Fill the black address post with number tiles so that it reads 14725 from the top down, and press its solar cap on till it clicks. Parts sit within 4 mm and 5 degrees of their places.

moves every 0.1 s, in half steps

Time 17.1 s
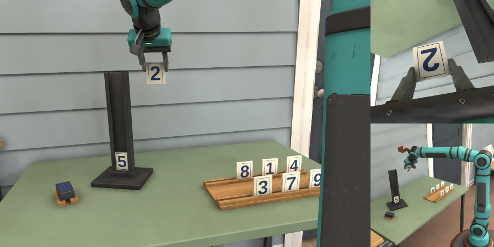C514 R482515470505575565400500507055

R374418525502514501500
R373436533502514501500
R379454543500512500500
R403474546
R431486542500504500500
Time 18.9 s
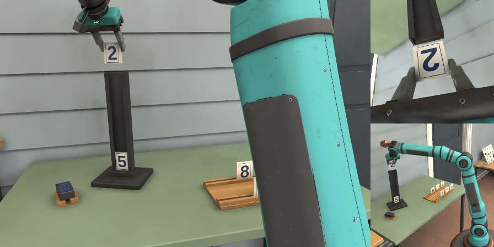C514 R449500482512575565402500519055

hold
R504500501
R507506506
R507512512501500498500
R507516512
R505518510
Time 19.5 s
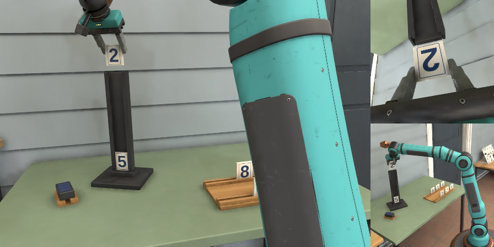C514 R450502484513575565402500519055

R505518504
R504518499
R503518497
R502520499
R502522499
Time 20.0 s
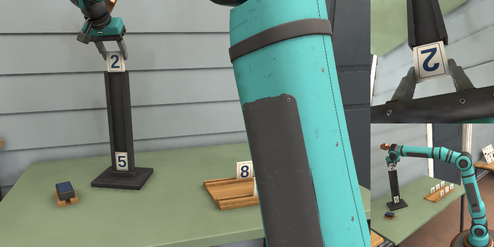C514 R450507485513575565402501519055

R502524499
R503526497
R503526497
R502524499
R502516499
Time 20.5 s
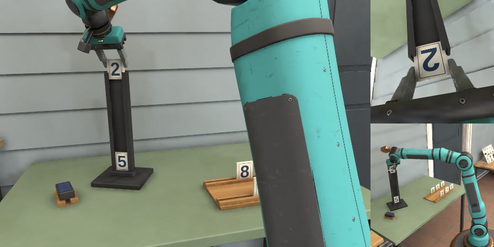C514 R450512485513575565402500519055

hold
hold
hold
R503498497500500500518
hold
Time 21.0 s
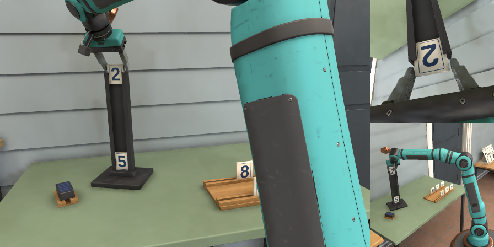C514 R450514485513575565402501519073

hold
R502496499
R503494497
R504486480
R511480457
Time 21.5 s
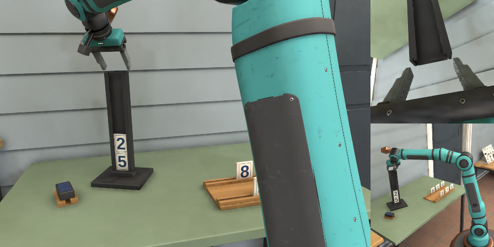C514 R450513483513575565402501519073

R540486428500496500500
R575502410500494500500
R610524410500492500500
R631540418499490502500
R641552433499488502500
